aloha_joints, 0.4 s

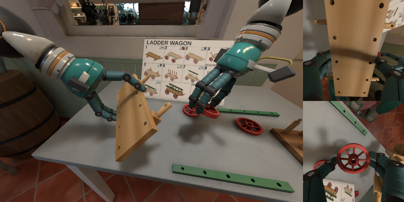R joints 89 69 -94 111 -71 52 111, 401 -159 883, -10 36 -93, -45 81 37, 72, tips 0 -46 145, 12 43 146, -12 43 147. L joints 55 58 -58 113 -95 43 -23, 430 52 879, 15 -70 -70, 14 -69 71, 98, tips 0 58 146, 12 -57 147, -12 -57 147. Torso joints 479. Base. Head -3 36. Camera 196 -4 1049, 81 -4 -58, -5 -100 0
[0.963, 1.019, -1.012, 1.965, -1.662, 0.756, -0.406, 0.78, 0.000, 0.058, 0.146, 0.012, -0.057, 0.147, -0.012, -0.057, 0.147, 1.558, 1.213, -1.639, 1.931, -1.240, 0.913, 1.941, 0.57, 0.000, -0.046, 0.145, 0.012, 0.043, 0.146, -0.012, 0.043, 0.147, 0.479, 0.000, 0.000, 0.000, -0.051, 0.620]

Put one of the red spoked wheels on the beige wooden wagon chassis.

[0.963, 1.020, -1.012, 1.967, -1.661, 0.756, -0.406, 0.66, 0.000, 0.029, 0.146, 0.012, -0.031, 0.147, -0.012, -0.031, 0.147, 1.544, 1.221, -1.515, 1.904, -0.993, 0.883, 1.983, 0.45, 0.000, -0.017, 0.140, 0.012, 0.019, 0.142, -0.012, 0.019, 0.143, 0.479, 0.000, 0.000, 0.000, -0.053, 0.619]
